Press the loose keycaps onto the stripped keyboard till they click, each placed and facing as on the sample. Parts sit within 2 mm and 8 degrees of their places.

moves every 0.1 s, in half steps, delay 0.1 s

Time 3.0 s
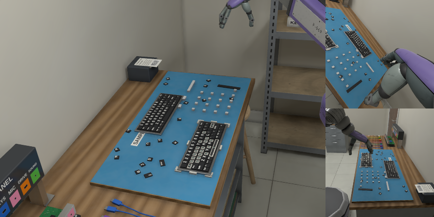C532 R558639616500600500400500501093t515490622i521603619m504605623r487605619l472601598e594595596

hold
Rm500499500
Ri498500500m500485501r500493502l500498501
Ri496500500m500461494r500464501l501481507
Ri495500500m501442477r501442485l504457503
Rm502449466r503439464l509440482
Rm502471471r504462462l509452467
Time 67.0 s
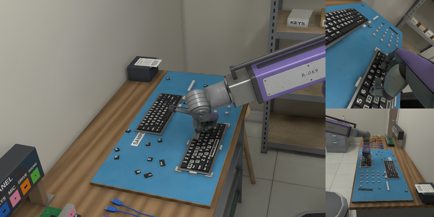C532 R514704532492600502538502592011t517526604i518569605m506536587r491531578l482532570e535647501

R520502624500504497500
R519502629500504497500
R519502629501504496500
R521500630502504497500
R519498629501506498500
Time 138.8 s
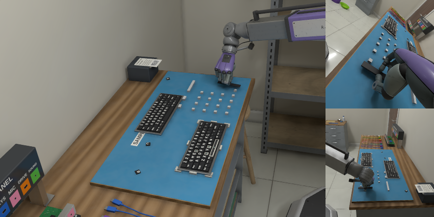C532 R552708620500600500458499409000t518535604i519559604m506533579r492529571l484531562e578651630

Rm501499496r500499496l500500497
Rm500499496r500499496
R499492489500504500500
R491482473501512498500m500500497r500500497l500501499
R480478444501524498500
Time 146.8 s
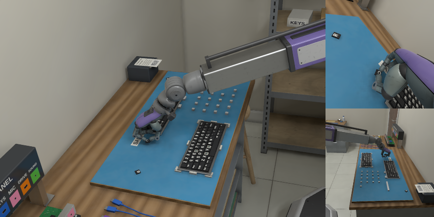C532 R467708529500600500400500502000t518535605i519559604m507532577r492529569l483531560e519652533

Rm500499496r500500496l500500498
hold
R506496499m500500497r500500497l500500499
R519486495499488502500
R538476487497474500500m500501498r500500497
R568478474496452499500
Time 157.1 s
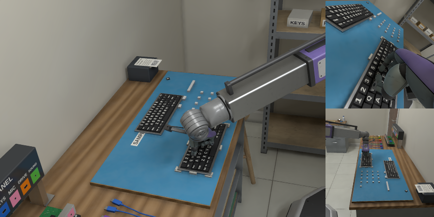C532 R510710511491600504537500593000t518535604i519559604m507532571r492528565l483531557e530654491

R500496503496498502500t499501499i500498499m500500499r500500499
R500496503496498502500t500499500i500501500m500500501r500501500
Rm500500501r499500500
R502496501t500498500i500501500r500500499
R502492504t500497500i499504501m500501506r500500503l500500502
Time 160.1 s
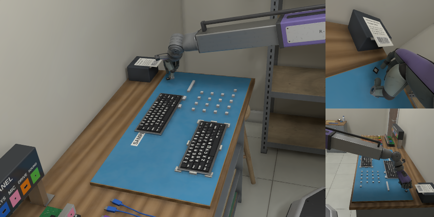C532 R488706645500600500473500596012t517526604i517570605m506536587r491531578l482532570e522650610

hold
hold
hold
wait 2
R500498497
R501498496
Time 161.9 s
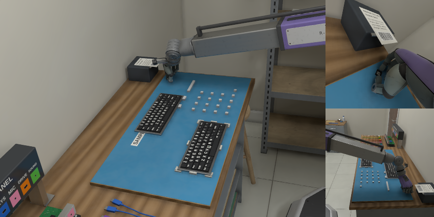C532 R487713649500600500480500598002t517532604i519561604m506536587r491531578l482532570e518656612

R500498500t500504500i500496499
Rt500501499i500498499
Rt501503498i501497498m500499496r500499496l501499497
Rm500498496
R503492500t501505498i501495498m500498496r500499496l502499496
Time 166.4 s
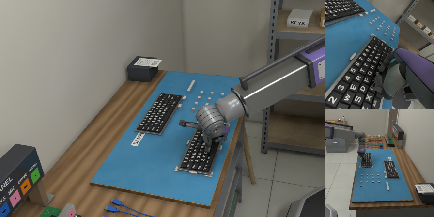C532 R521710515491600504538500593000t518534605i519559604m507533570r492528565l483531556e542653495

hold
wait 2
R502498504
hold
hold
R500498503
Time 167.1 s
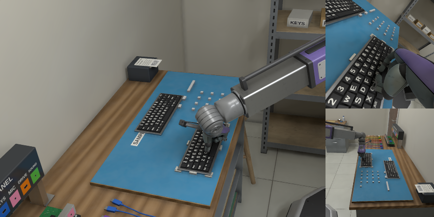C532 R521710516491600504538500592000t518534605i519559604m507533570r492528565l483531556e541653495

hold
Rt499504496i500495498r500501498
Rt499503497i500496498
R503500502497500500500t500501499i500499499r500500499l500500501
R503500502496502502500t500499500i501500499r500499500l500500501
Rl501500500
Rt500498500i500501500l501500500
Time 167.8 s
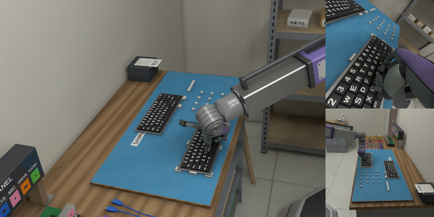C532 R521710516491600503539501592000t518535605i519559604m507533570r492528565l483531556e541653496

R500496503t500498500i500502500
R502490501501498498500t500496500i499504501m500500504r500501502l500500502
R500480497512486494500t500494501i499507501m500501510r499501505l499500508
R501472493523474487500t500496500m499502511r500500506l499500506
R500470490529466485500m499503510r499502508l499501509
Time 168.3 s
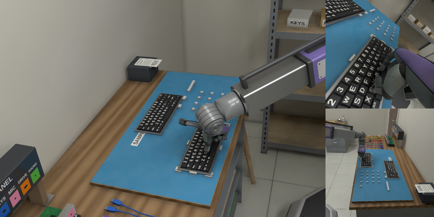C532 R521708516492600505536499593003t518530605i519564605m507533574r492529568l483531559e542652495

R502474491528470487500t500500499i499501500m499502507l500501505
R502484494519480492500m500501503r500502505l500501504
Rm500501503r500501503l500501502
Rl500501504
hold
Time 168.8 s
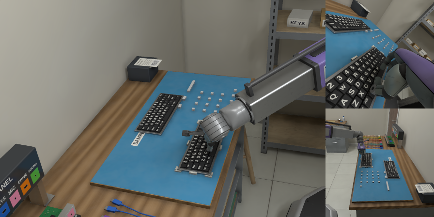C532 R522703514498598522516479596008t518528604i518567605m506535585r492531577l482532567e544653486

hold
Rt503502501i500503502m500501502
Rt525514503i498519507m499507514r499503505l500500502
Rt542532496i501546504m497548536r497522529l497505514
Rt543548483i507562489m497586527r493570537l487535532
Rt522555471i507551481m499596499r493596514l479572521
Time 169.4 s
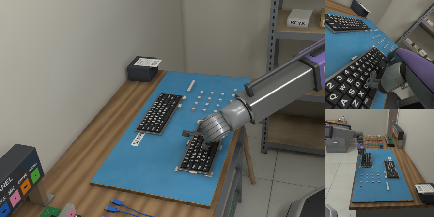C532 R522704514498598522516479596012t542540608i516588612m505547605r490536588l481533574e544654486

Rt497548471i508527484r495585486l481578496
Rt490529481i505510491
Rt494510493i502500501m501506495r499513490
Rt497494505i495479518m500484511r500496503l500504496
Rt493478513i491449529m500439518r501464520l501487510
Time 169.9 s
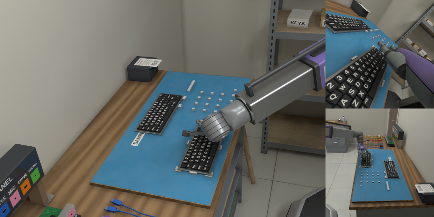C532 R522704514498598522516479596024t560602574i526639594m504643605r483638596l460617584e544654486

Rt482465512i492424522m501410498r505416509l509447518
Rt471457502i497434507m502417471r507408483l517424498
Rt472464494i501461498m501452466r507433463l516433478
Rt481477495i501486497l517466470
Rt490490496i500495499m501495491l507491486
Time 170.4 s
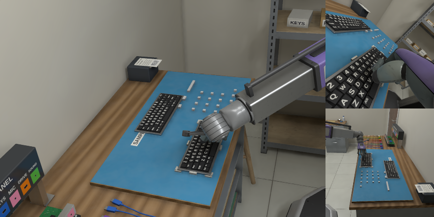C532 R522704514498598522516479596000t532557584i517555621m505541596r490539594l473542590e544654486

Ri500498499r501498494l502497493
Rt497498499i500498499l501499497
R502502501t499499499i500498499l501499497
R502506501t499499499
R502506501
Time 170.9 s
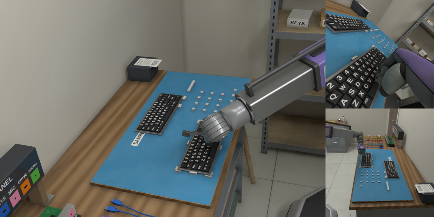C532 R522704514498598522516479596000t522545581i518550619m506536587r492531578l480532572e544654486

R500506503
R500508503
R502516504
R502526501
R502526501i499503501
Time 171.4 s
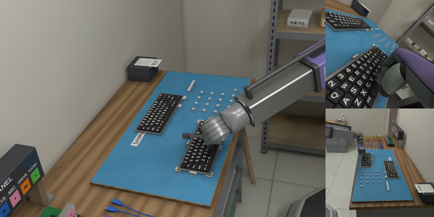C532 R522706515498598522516479596000t522545580i518550619m506536587r492531578l481532571e544656486

hold
R502514501
R502496501
R492486501
R474484500i500502501
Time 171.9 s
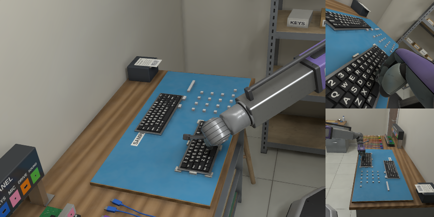C532 R522707514498598522516479596000t522545580i518550619m506536587r492531578l481532571e544657486

R468490498i500498499
R478502498
R490514500
R499526502
R502526501i500500501
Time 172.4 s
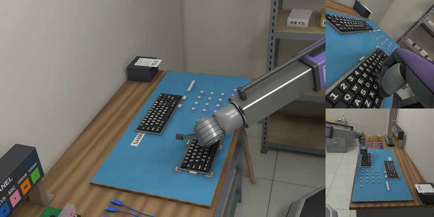C532 R516706514498598522516479596000t522545580i518550619m506536587r492531578l481532571e539656485

R502524501i499505502
R500514500i500500501
R500496500
R498486493
R492484481
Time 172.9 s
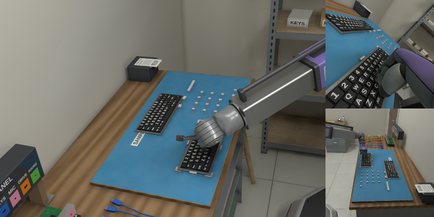C532 R517707514498598522516479596000t522545580i518550619m506536587r492531578l481532571e539657485

R492490474
R494500482
R498514493
R500526500
R502528501
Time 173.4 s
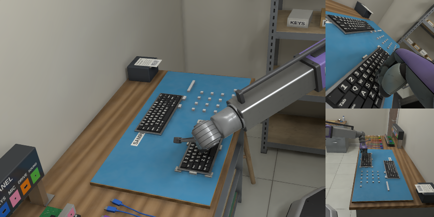C532 R515706510498598522516479596000t522545580i518550619m506536587r492531578l481532571e537656481

hold
R502514501
R502496501
R509486495
R521484483
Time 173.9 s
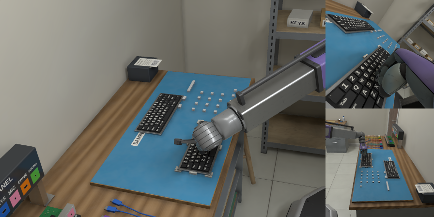C532 R515707510498598522516479596000t522545580i518550619m506536587r492531578l481532571e537657481

R524490478
R518500484
R509514495
R503526500
R502528501
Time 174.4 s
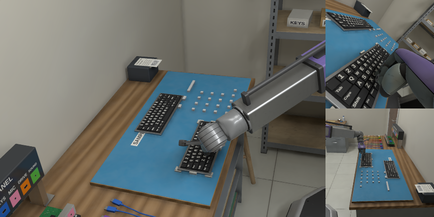C532 R518706506498598522516479596000t522545580i518550619m506536587r492531578l481532571e540656478

hold
R500514503
R499496502i500501500
R490486500
R476484499
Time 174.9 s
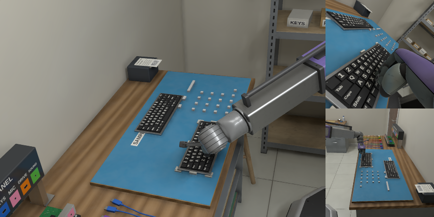C532 R519707506498598522516479596000t522545580i518549619m506536587r492531578l481532571e540657478

R470490499
R477500500
R490512500
R499526502
R502528501
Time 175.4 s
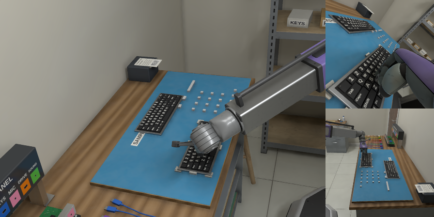C532 R513706505498598522516479596000t522545580i518550619m506536587r492531578l481532571e535656477

R502524501
R502514501
R502496501
R502486501i499500500
R502482501
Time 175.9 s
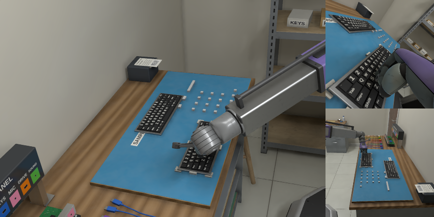C532 R513707505498598522516479596000t522545580i518550619m506536587r492531578l481532571e535657477

R500486503
R500492503
hold
hold
hold
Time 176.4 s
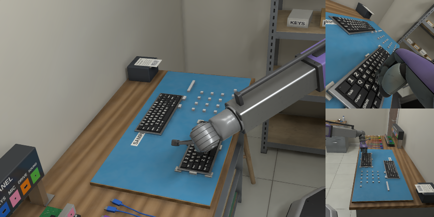C532 R513704505498598522516479596000t522545580i518550619m506536587r492531578l481532571e535655478

R498498486
R492500474
R492504474
R495512486
R500522497
R502530501
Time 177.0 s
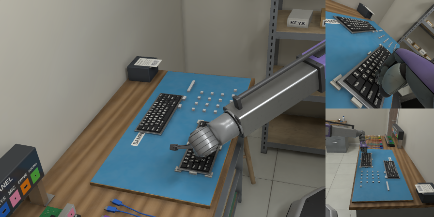C532 R512706501498598522516479596000t522545580i518550619m506536587r492531578l481532571e534656474

R502524501
R502520501
R500504500
R498488499
R495484486
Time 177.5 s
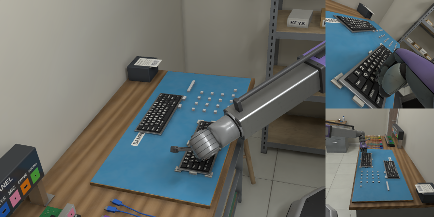C532 R512707501498597522517478596000t522545580i518550619m506536587r492531578l481532571e534657473

R493484477
R494496478
R496508489
R500522497
R500528500
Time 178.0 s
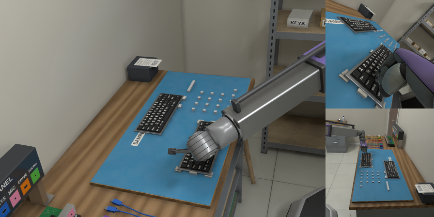C532 R510706496498598522516479596000t522545580i518550619m506536587r492531578l481532571e532656470

R502524501
R502520501i500499500
R502504501
R497488498
R478484486
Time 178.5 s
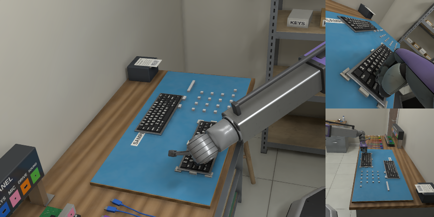C532 R510707496498597522516478596000t522545580i518550619m506536587r492531578l481532571e532658469

R461484472
R464496475
R478508486
R494520495
R500528500
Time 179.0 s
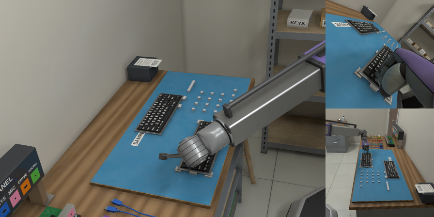C532 R504706492498598522516479596000t522545580i518550619m506536587r492531578l481532571e525656465

R503524502
R502520501
R502504501i500501500
R502488504
R508484522i500501500
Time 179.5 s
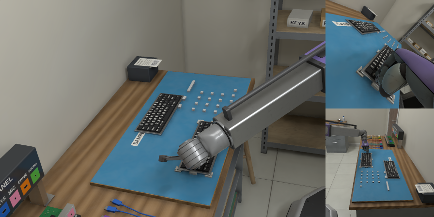C532 R504707491498597522516479596000t522545580i518549619m506536587r492531578l481532571e525658464

R515484537
R514496534
R508506519
R504520508
R502530504
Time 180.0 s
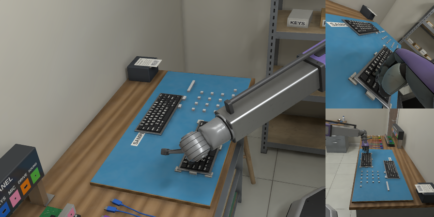C532 R506706497498598521516479596000t522545580i518550619m506536587r492531578l481532571e527656470

R502524501
R500522500
R500504500
R500488503
R505484516
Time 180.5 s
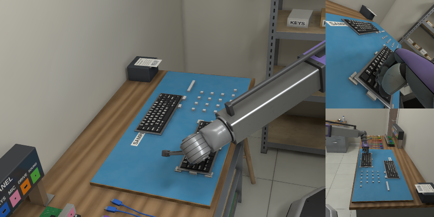C532 R506707497498597522517478596000t522545580i518549619m506536587r492531578l481532571e527658469

R511484529
R512496527
R508506516
R502522507
R500528503
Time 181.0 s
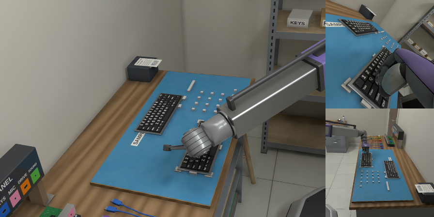C532 R507706501498598522516479596000t522545580i518550619m506536587r492531578l481532571e529656474

R502524501
R502520501
R502504501
R502488501
R502482501
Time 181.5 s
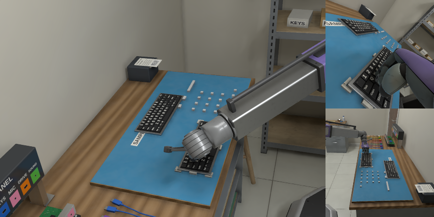C532 R507707501498597522516478596000t522545580i518550619m506536587r492531578l481532571e529658473

R502482501
hold
hold
hold
R506498518
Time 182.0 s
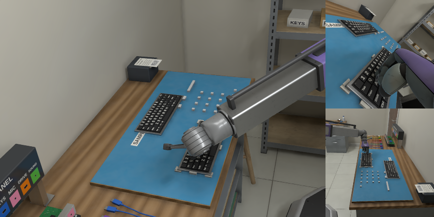C532 R507705501498598522516479596000t522545580i518550619m506536587r492531578l481532571e529655474

R511500529500498500500
R511504529500488500500
R508508516500478500500
R505508506500480500500
R503508502499492502500
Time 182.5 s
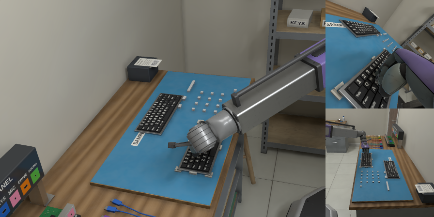C532 R509706506497598521507479597000t522545580i518550619m506536587r492531578l481532571e533656478

R502506501499510502500
R500502500500526500500i500499500
R497502500500534500500
R497502500500534500500
R499502502500522500500
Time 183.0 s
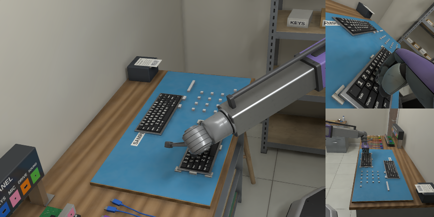C532 R509707505499598522521479595000t522545580i518550619m506536587r492531578l481532571e530657478

R500504500
R502514501
R502522501
R502524501
R502520501
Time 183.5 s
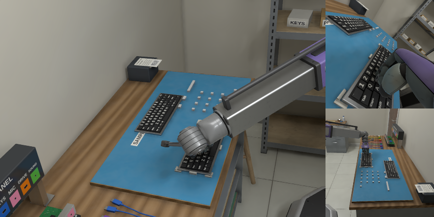C532 R508707506500597523528478594000t522545580i518550619m506536587r492531578l481532571e526658477

R500504500
R500488503497498498500
R506484518497488498500
R514484531498478499500
R513496528500480500500
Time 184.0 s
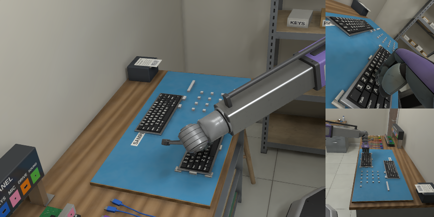C532 R509705507500598522523479595000t522545580i518550619m506536587r492531578l481532571e528656478

R508506516
R502520507
R502528504
R502524501
R502522501
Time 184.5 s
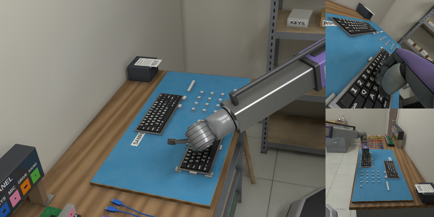C532 R510707510498597522517478596000t522545580i518549619m506536587r492531578l481532571e532657481

R502504501i500501500
R502488504
R505484516
R511484529
R510496526
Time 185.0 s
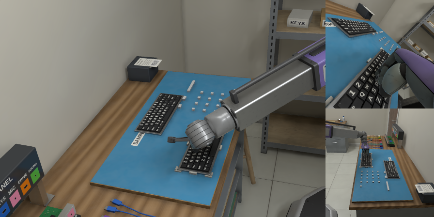C532 R511705512498598522516479596000t522545580i518550619m506536587r492531578l481532571e533656482

R508506516
R504520505
R502528504
R502524501
R502522501
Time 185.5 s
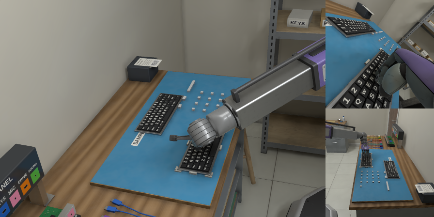C532 R512707514498597522517478596000t522545580i518549619m506536587r492531578l481532571e534657485

R500504500
R502488507
R511484531
R520484556
R519496553
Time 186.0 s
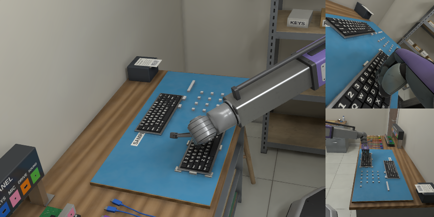C532 R513705518498598522516479596000t522545580i518550619m506536587r492531578l481532571e535656487

R512508530
R504522511
R502530504
R502524501
R502520501
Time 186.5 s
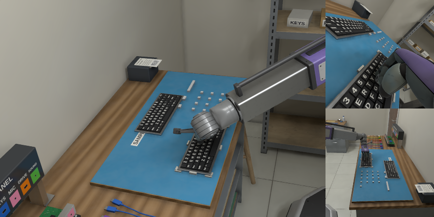C532 R515707523498597523517478596000t522545580i518549619m506536587r492531578l481532571e537657493

R500504500
R503488500
R517484501
R531484499
R530496498
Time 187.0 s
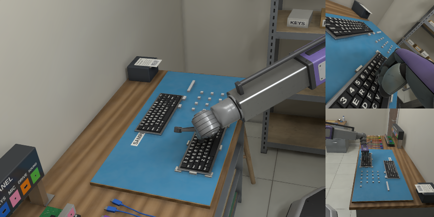C532 R516705523498598522516479596000t522545580i518550619m506536587r492531578l481532571e538655493

R517508501
R506522502
R502530501
R500524500
R500520500
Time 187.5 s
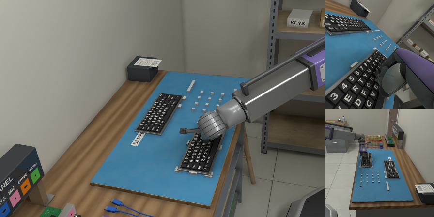C532 R520707523498597523517478596000t522545580i518550619m506536587r492531578l481532571e542657493

R502504501
R502488501
R502482501
R502482501
R502490501
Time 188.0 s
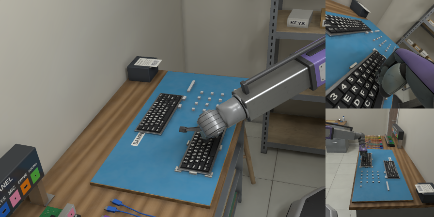C532 R520705523498598522516479596000t522545580i518550619m506536587r492531578l481532571e542655493

hold
hold
hold
R506500518
R509502530
R511506529
